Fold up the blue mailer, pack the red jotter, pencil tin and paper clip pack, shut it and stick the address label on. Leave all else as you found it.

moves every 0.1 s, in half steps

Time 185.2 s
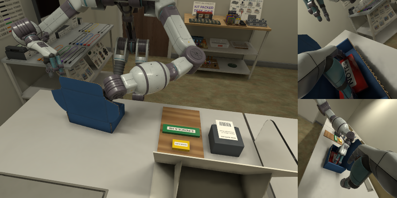C538 R393622453514596475582475449044t522514653i522602655m509554593e315619570 L444667429497600500595503469119t521525647i530364651m506363651e562609477

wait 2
Lt500494503i500505502m500502501
Lt500499500i500499500m500500501
Lt500500499m500499500
Lt500501499i500499499m500499499
Lt500501499m500498499
Lt500501499i500499499m500498499
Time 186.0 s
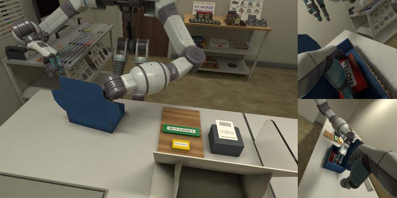C538 R392622453514596475582475449044t522514653i522602655m509554593e315619570 L444667429497600500595503469119t521527645i531362650m507362650e562609477

Lt501505496i500495496m500494496
Lt500506494i499491493m499489493
Lt501506495m499488492
Lt498503496i500496496m499493495
L500490500t499502498i500499499m499500500
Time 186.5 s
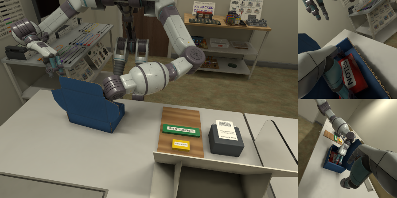C538 R392622453514596475582475449044t522514653i522602655m509554593e315619570 L444668429499600500595501469119t520529642i530354643m506350642e561609477

L500472500t501500500m500503502
L502450501t501502500
L502430501e511470486
L500420503t500501500e511464483
L501418506e510464485
